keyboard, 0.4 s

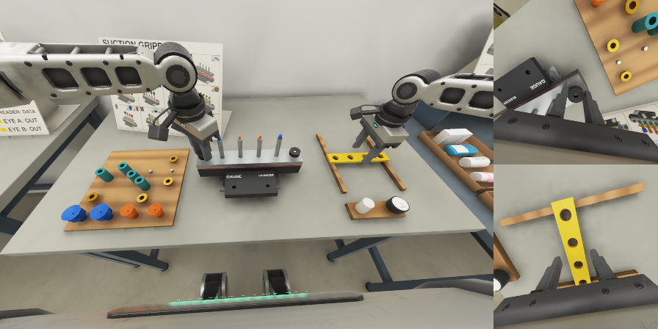R 365 387 352, 0 100 0, -5 0 100, 54. L -117 326 294, 0 100 0, -77 0 64, 28. Base. Head -3 52. Camera 425, 0 79 62, 100 0 0

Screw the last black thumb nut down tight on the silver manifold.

L> z10
